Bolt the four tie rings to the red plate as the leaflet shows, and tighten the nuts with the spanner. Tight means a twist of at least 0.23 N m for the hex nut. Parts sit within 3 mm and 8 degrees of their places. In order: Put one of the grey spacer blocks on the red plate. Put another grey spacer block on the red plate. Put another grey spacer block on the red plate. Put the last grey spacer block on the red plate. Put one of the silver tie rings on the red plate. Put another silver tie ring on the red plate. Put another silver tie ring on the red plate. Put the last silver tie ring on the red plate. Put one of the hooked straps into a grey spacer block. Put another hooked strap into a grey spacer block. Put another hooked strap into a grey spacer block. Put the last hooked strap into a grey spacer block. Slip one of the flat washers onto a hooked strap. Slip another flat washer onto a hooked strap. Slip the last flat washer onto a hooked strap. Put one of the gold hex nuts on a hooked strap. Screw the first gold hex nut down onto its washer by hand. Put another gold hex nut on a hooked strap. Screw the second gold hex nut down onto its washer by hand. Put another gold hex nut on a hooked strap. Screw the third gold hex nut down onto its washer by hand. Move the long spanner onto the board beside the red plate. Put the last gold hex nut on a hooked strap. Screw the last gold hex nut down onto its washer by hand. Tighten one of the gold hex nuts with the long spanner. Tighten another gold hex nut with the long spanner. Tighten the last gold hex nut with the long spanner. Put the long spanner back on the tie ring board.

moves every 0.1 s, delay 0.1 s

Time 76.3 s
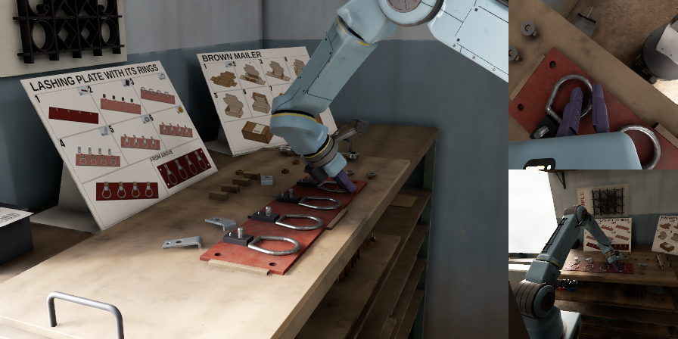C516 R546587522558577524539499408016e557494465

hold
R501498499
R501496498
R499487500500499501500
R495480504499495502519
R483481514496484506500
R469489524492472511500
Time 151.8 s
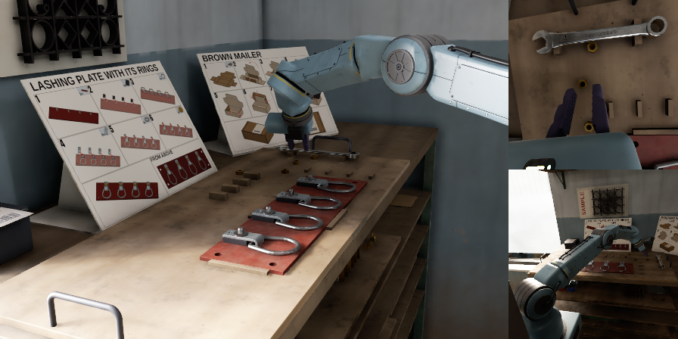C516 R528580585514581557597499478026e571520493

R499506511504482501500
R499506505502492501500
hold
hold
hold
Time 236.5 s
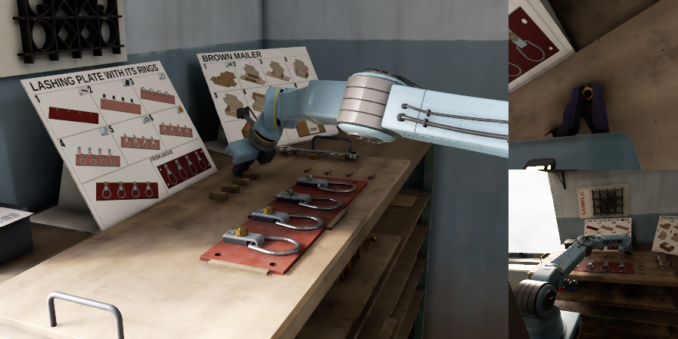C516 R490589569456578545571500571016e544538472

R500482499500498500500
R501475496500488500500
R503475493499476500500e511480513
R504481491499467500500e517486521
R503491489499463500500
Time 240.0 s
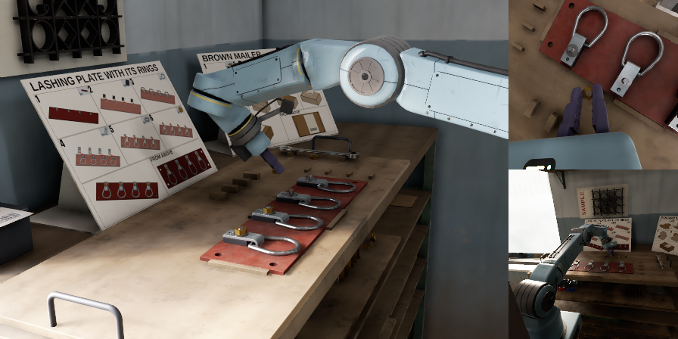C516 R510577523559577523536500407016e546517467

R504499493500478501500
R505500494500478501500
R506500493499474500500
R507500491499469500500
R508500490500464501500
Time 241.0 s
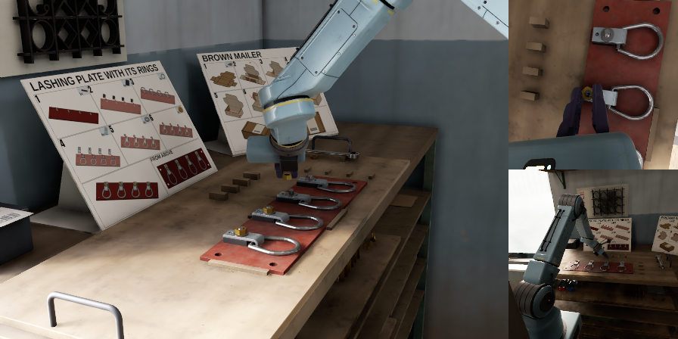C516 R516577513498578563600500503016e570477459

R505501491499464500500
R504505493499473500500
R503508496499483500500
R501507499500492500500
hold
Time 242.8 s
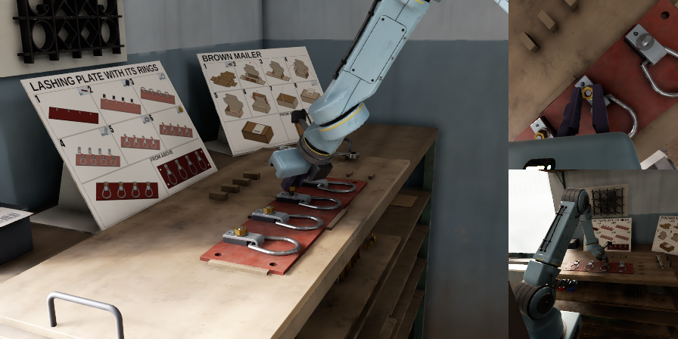C516 R516582513467578554586500552016e575476465

hold
R500501500
hold
R500501500500502500500
R501501500500510500500
R501500500500521500500
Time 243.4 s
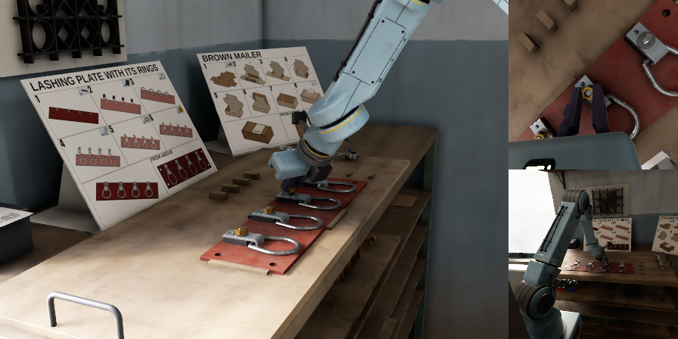C516 R516582513470578556589501546016e574477464

R501500500501532500500e480508487
R502500499501539500500
R502500499501543500500
R501500498501544501500
R501500498501538501500
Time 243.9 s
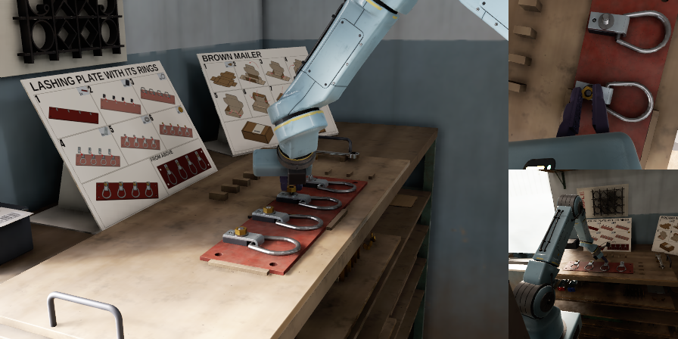C516 R517582511514578561597500478016e562484459

R500500498501529501500
R500501499500516501500
hold
R500500500500501500500
hold
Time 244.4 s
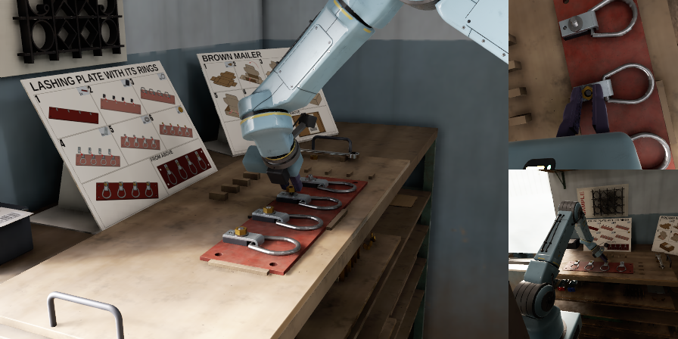C516 R517582511530578555587500451016e558488459

hold
R500500500500500500516
hold
hold
hold
hold
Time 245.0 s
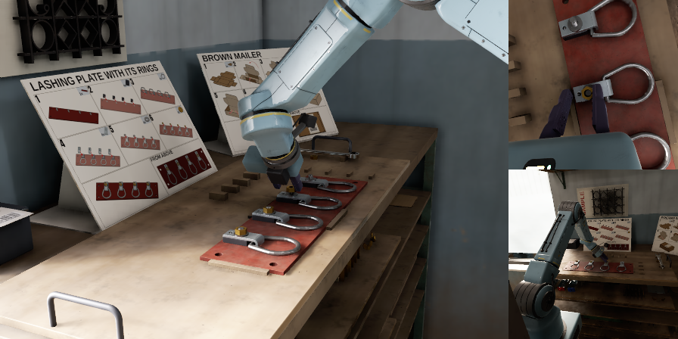C516 R517582511530578555587500451032e558488459

R502500499
R505500498500499500500
R504501499495491502500e514490509
R501501501489482505500
R501501504483474505500
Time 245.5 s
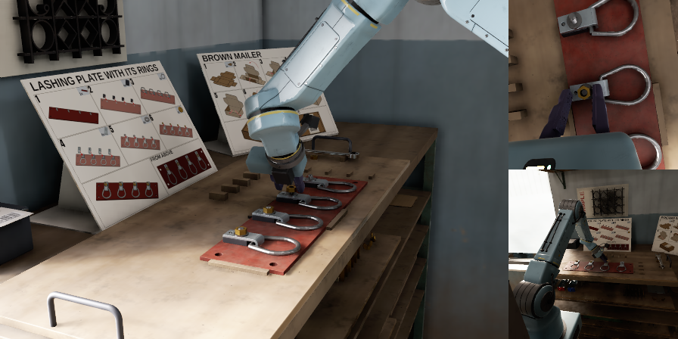C516 R519583510520583552593500464032e563485462

R500501503479469504500
R500501503479469502500
R500501503481471500500
R498502502481472498500e532515541
R498502502481472496500e532528548
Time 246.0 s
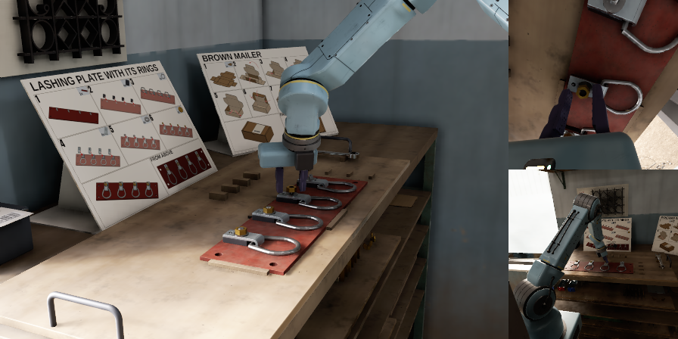C516 R518583511497597523598499518032e582485480

R497501503482473495500e526536546
R496500501485478495500e514533533
R497501500489484496500e504523517
R499501499495492498500
hold
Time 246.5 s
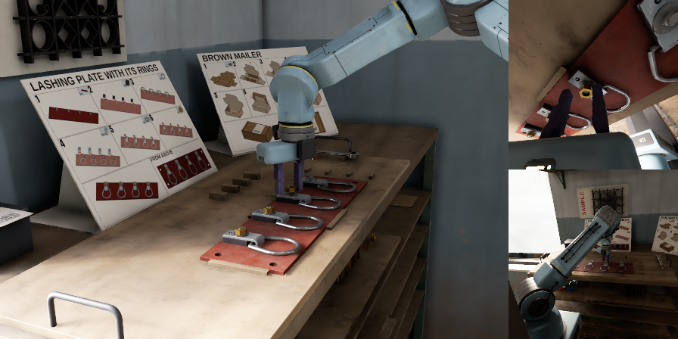C516 R517584512499600500586501551032e589498494

hold
hold
R499500499500500499468
R499499498500502499500
R500499498500513500500
R500499498500526501500
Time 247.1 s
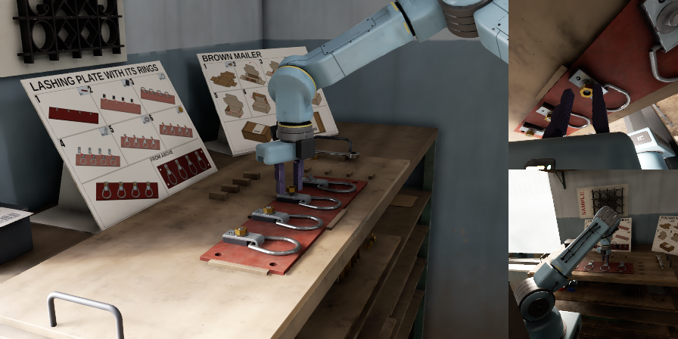C516 R517583512500600500588500548018e588497493

R501500497500539500500e489485484
R501500496500549500500e480477472
R500499496501554500500e482480474
R500499496500554500500
R499499496500553500500
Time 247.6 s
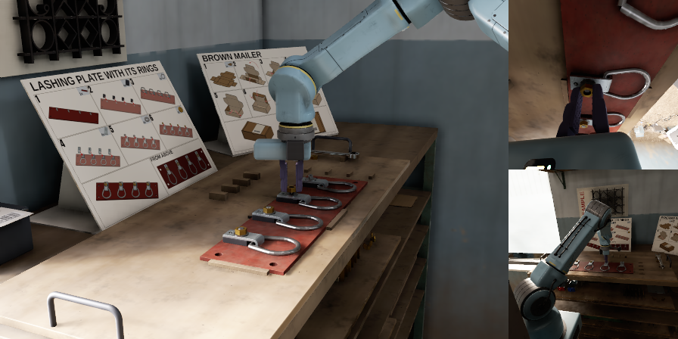C516 R517583510500600499595500468016e581489483

R499499496501554500500
R498500497501556499500
R498500497500556499500
R498500498500556500500
R498500499500556500500
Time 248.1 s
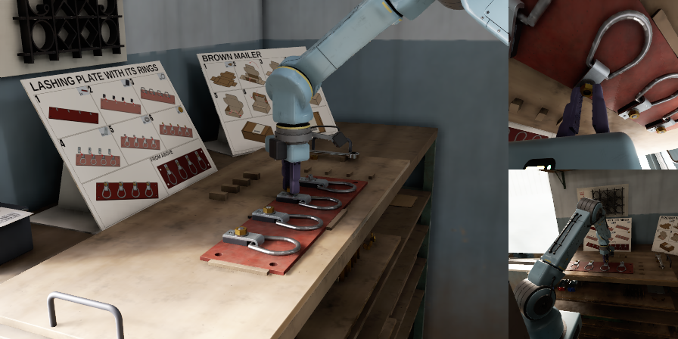C516 R515584509499600500522500402016e574487475

R498500499500556499500
R498500500500556499500
R498500500500556500500
R499500501500555500500
R499500501500556499500
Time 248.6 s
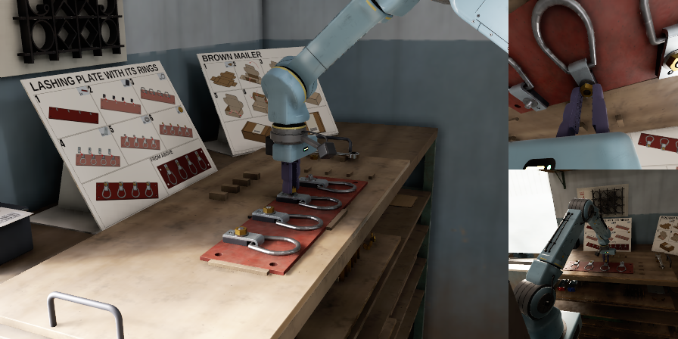C516 R513584510499600501427500432016e566486468

R500500501500556499500
R500500502500555500500
R501500502500555500500
R502500502500556500500
R502500501500556500500e490504489
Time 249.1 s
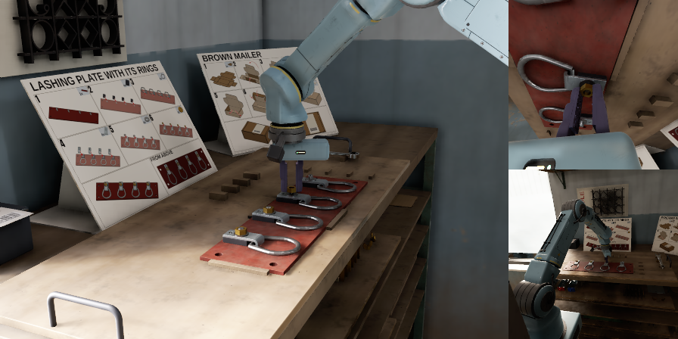C516 R513584511500600501402500518016e560488462

R503500501500556500500
R503500501500556500500
R504500500500555500500
R504500500500555500500
R504500499500556500500
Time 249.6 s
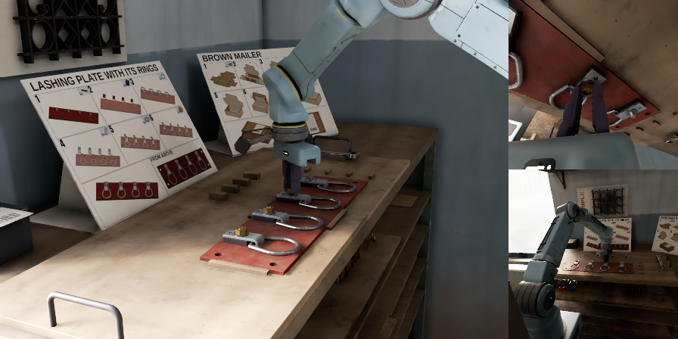C516 R514584513501600500476500597016e553491454

R504500498501556500500
R504500498501555500500
R504500497501554500500
R503500497501546500500
R502500498501535500500
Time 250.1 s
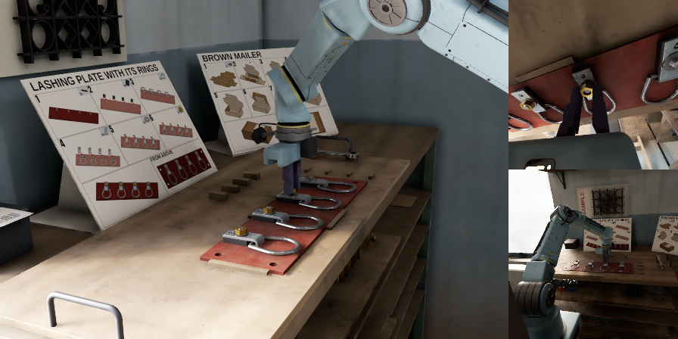C516 R516584512500600499570500571016e546496446

R502500498501519500500
R501500499500507500500
hold
hold
R501500500500499500516
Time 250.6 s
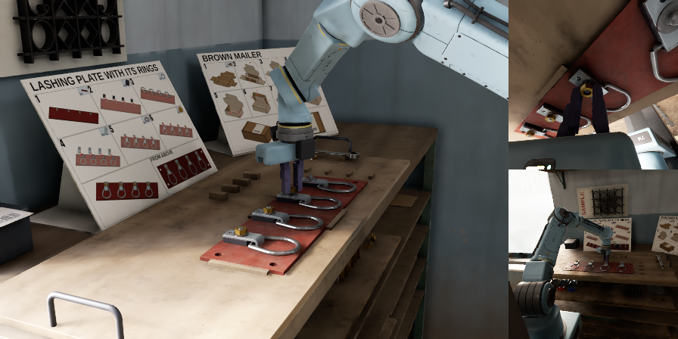C516 R516584512500600500586500551016e544497444

hold
hold
hold
hold
R502500502
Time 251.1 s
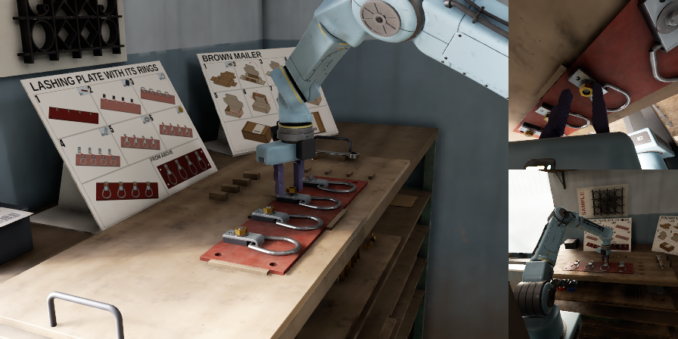C516 R517584511500600500586500552032e545497444

R504499504500499500500
R502499504500489500500
R499500503500476500500
R496500504500461499500
R495500504499450499500
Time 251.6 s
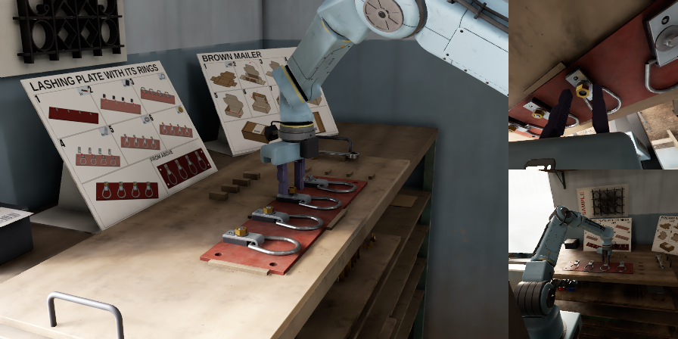C516 R517584513500600500563500577032e547495448

R494500503499445500500
R493500502499445500500
R492499500500445500500
R493500499499445500500
R493500497499445500500
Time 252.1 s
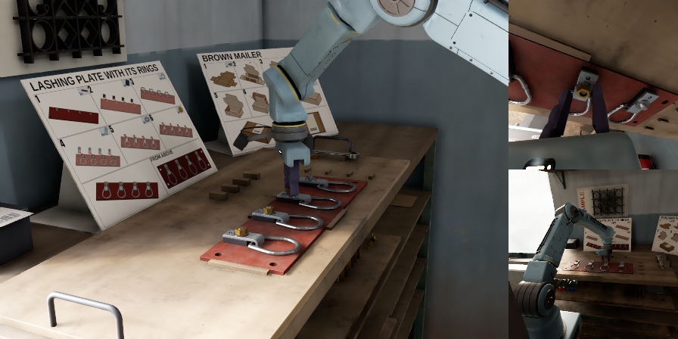C516 R513584514500600500466500594032e553492456

R494500496500445500500e513494515
R495500494500445500500
R497500494499445500500
R497500493499445499500
R499500493500445500500
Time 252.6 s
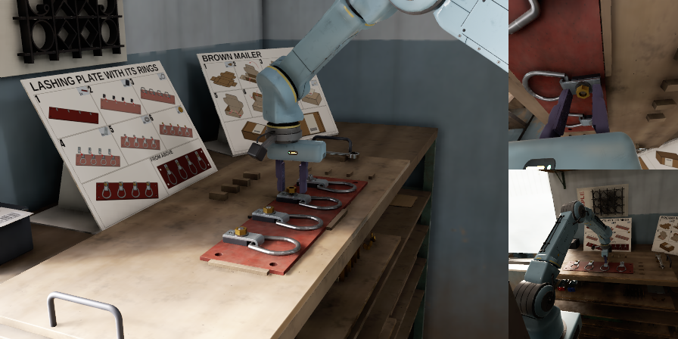C516 R511584511500600500402500518032e560489463

R501500493500445500500
R502500493500445500500
R503500493499445500500
R505499494499445500500
R506500496500445500500
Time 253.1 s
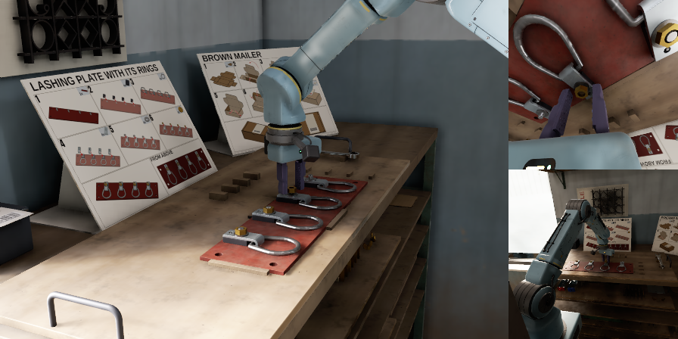C516 R512584508500600500435500424032e567487469

R506500497500446500500
R507500498500445500500
R508500500500445500500
R507500501500445500500
R507500502500445499500
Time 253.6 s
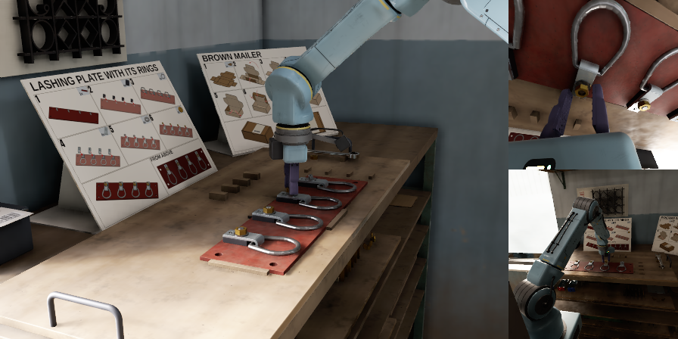C516 R516583507499600500532500405032e575486476

R506500504500445500500
R505500505499447500500
R504500506499448500500
R502500507500448500500
R500501506500447500500e513514521
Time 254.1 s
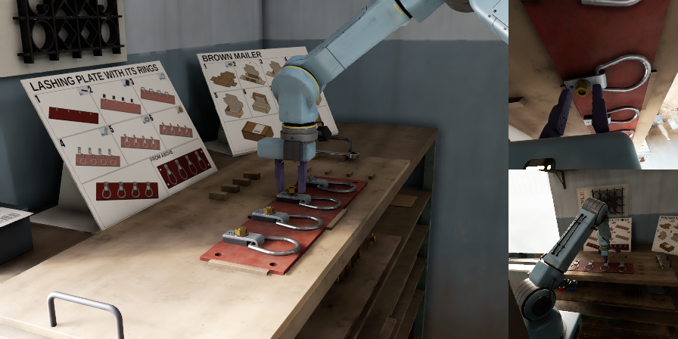C516 R518583509500600500597500476032e582489483

R496501505499447500500e517523528
R495500505500454500500e515524526
R497499504500462500500e510518518
R499499502500476500500
hold
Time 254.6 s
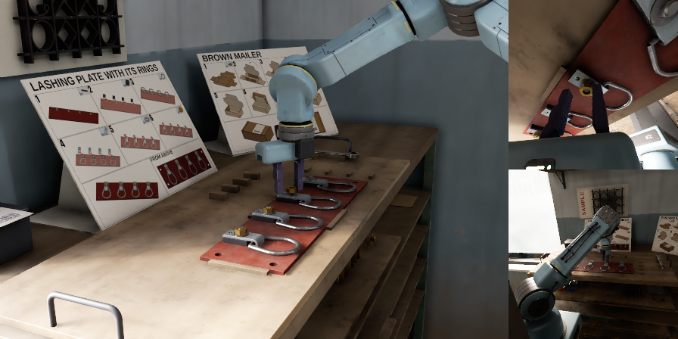C516 R517583512500600500586500550032e589498494

hold
hold
R500500500500500500468
R499501500
R499501500500502500500
R499501499500513500500
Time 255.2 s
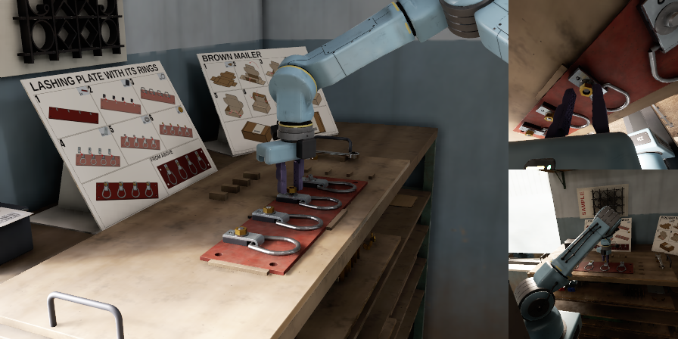C516 R517584512500600500586500551017e588498494

R500501498500526500500
R500501497500539500500e489485484
R501501496500550500500e480477472
R500501496500554500500e481481474
R499501496500554500500e487489482
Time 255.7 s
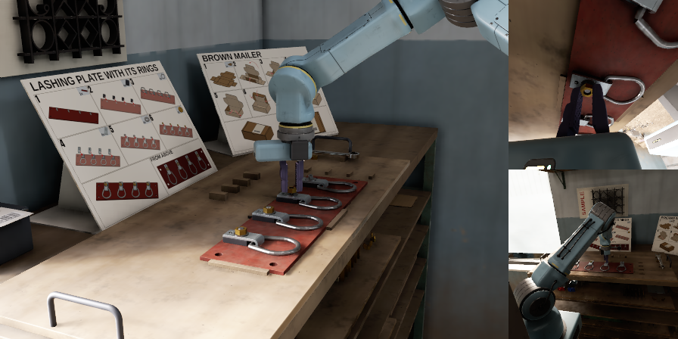C516 R517584510500600500599500488016e582491485

R499501497500554500500
R498501497500555500500
R497501497501554500500
R497501498501555499500
R497501499500555500500
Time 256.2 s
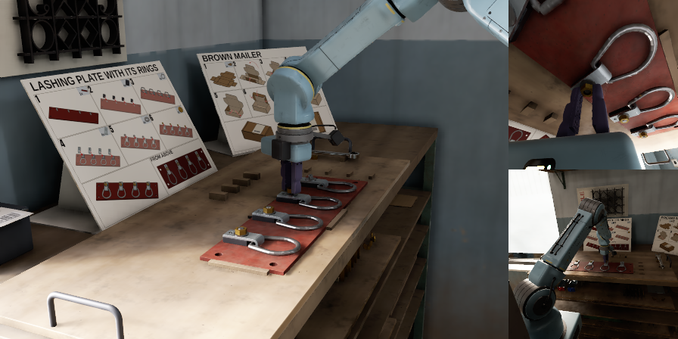C516 R516584509499600500541500409016e575487477

R497501499500555500500
R497501500500556499500
R497501501500556499500
R497501501500555500500
R497501502500556500500
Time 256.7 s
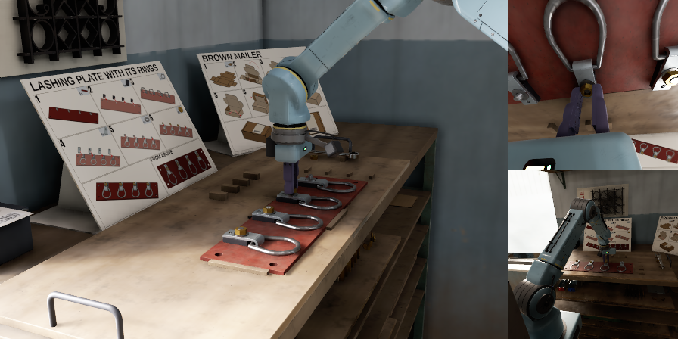C516 R514584509499600500442500418016e568487470

R498501503500556499500
R498501503500555499500e488503489
R499501503500554500500
R500501503501556500500
R501501503501555500500
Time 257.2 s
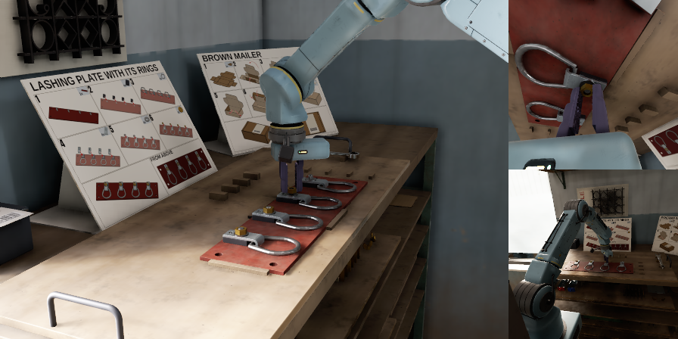C516 R513584511500600500400500508016e561488463

R501501503500555500500
R502501503500555500500
R502501502500556500500
R503501502500555500500
R503501501501555500500
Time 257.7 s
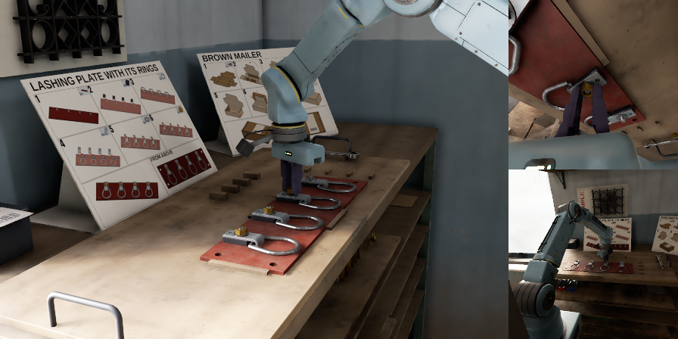C516 R514584513500600500457500590016e554491456

R503501500501555500500
R503501500501555500500
R503501499501555500500e489507486
R503501498501554500500
R502501498501546500500
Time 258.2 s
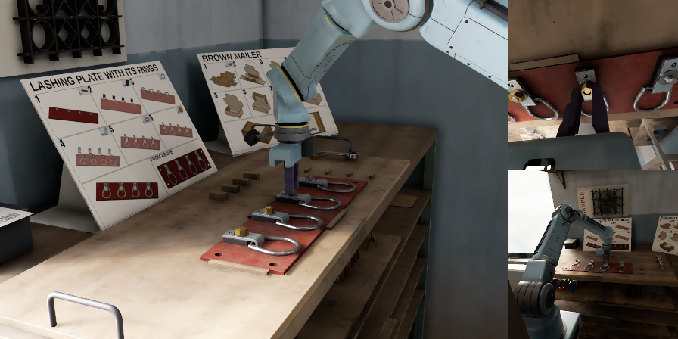C516 R516584512500600499556501583016e547495448

R501501498501534500500
R501501499501520500500
R500501500
hold
hold
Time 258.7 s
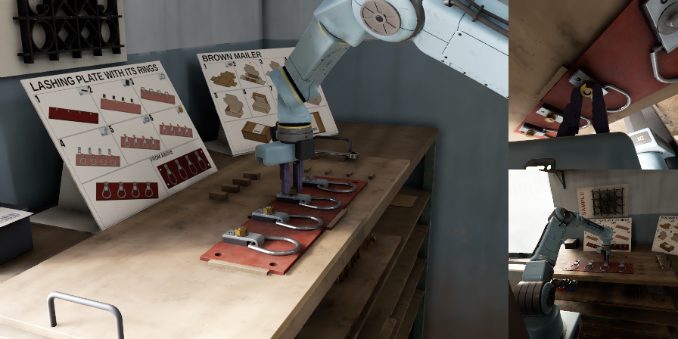C516 R516584512500600499586500551016e545497445

R500501500500500500516
hold
hold
hold
R501500501
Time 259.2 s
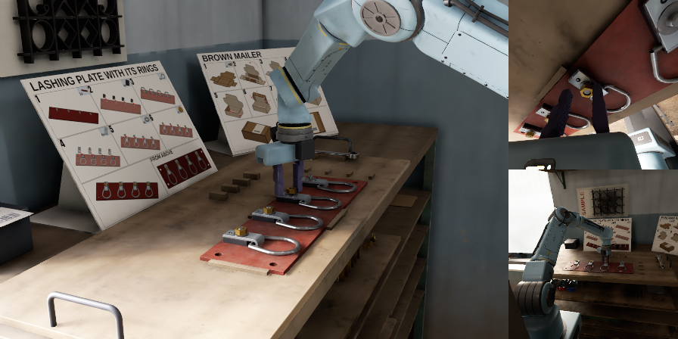C516 R516584512500600499586500551032e545497445

R503499502
R504499504500494500500
R502499504500482500500
R498500503500468500500
R495500504500456500500
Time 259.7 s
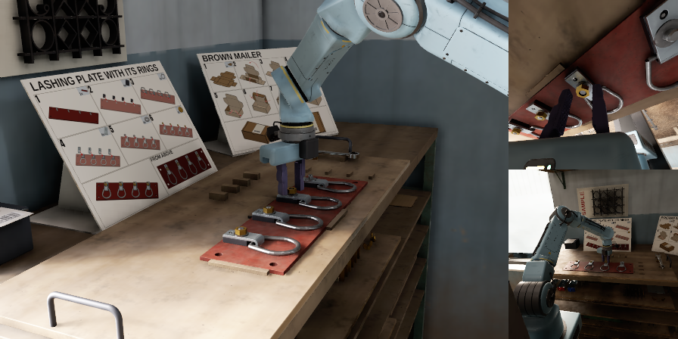C516 R517584513500600500569500572032e547495448

R494500504499448500500
R494500503499445500500
R493500501500445500500
R493500499500445500500
R493500498499445500500
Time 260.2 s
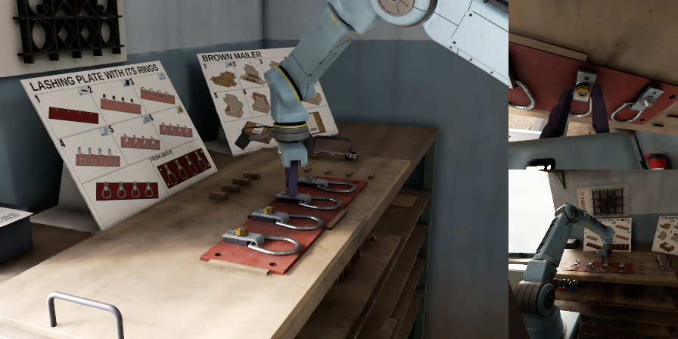C516 R514584514500600500476500597032e553492456

R493500497499445500500
R494500495500445500500
R496500494500445499500
R498500493500445499500
R498500493499445500500
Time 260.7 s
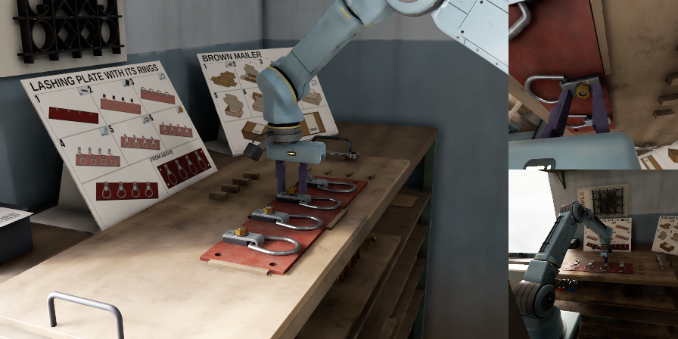C516 R511584512500600501404500528032e559489462

R500500493499445500500
R501500493500445500500e515496514
R502500493500446500500e515496513
R504500494499446500500
R505500495499444500500
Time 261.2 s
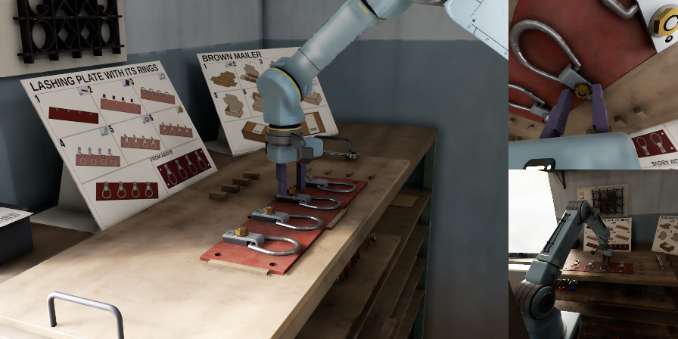C516 R512584508500600500427500432032e567487469

R507500496500444500500
R507500497500445500500
R507500498500445500500
R507501501500445500500
R507500502500445500500
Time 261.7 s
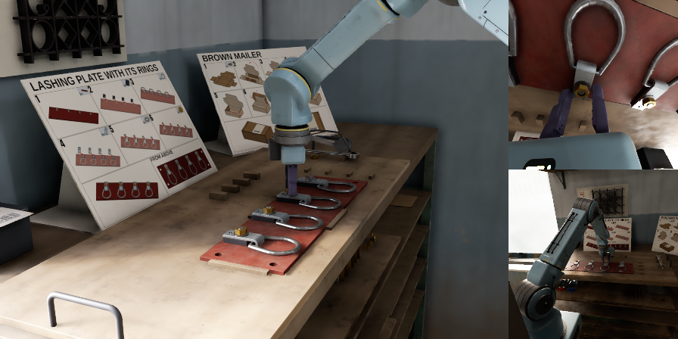C516 R515584507500600500522500402032e575486476

R507500503500445500500
R506500505500447500500
R504500506499447500500
R503500506499448499500
R502501506500447500500e511510517
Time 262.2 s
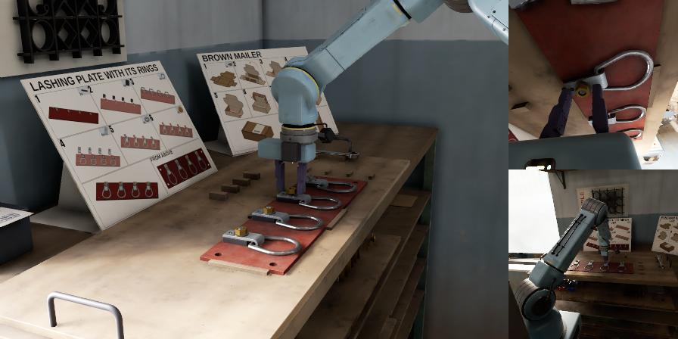C516 R518584509500600500594500467032e582489483

R498501505500447500500e515517524
R495500506500449500500e516524528
R495500505500458500500e513522522
R498500503500469500500e507514512
R499500501499484500500
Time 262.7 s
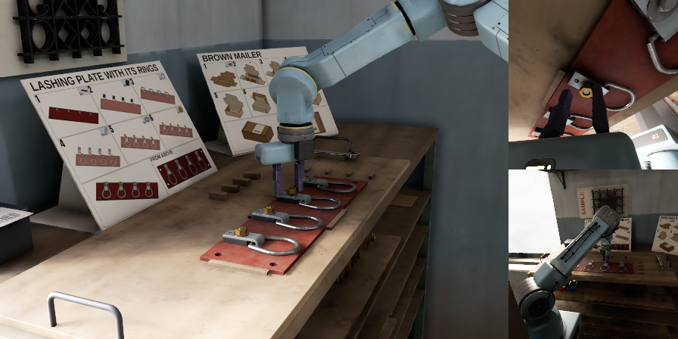C516 R517584512500600500588500548032e589498494

R500500500499495500500
hold
hold
R499500500500500500468
R499500499500502500500
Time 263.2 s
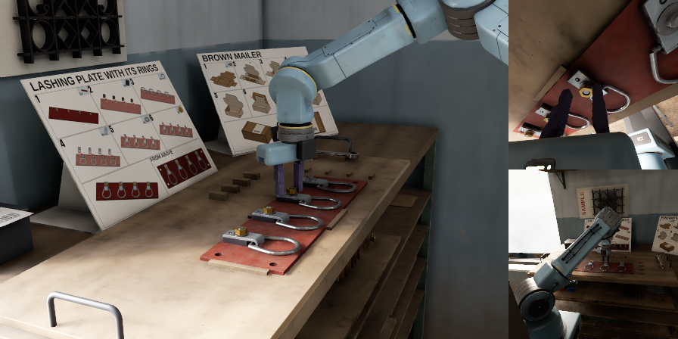C516 R517584512500600499586500552029e589499494

R500500498500513500500
R501500497500526500500
R501500496500540500500e488484483
R501500496500550500500e480476472
R500500496501554500500e482480474
